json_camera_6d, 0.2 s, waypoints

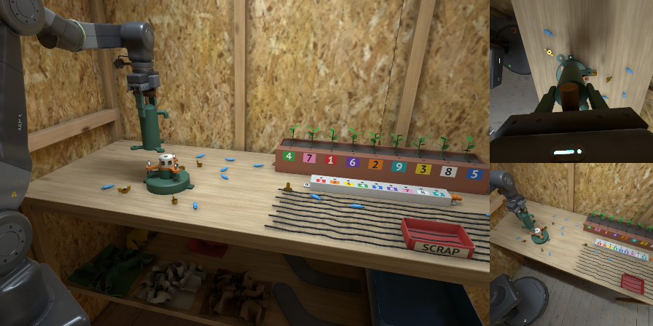R -311 -165 994, 0 92 38, 26 -37 89, 58. Base. Camera 1341, 0 -93 -38
{"arm": {"position": [-0.311, -0.165, 0.994], "rotation": [-0.967, -0.100, 0.235, 0.255, -0.368, 0.894], "gripper": 0.058}, "base": [0.000, 0.000, 0.000]}

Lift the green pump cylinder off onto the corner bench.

{"arm": {"position": [-0.371, -0.170, 1.011], "rotation": [-0.967, -0.102, 0.233, 0.254, -0.368, 0.894], "gripper": 0.045}, "base": [0.000, 0.000, 0.000]}
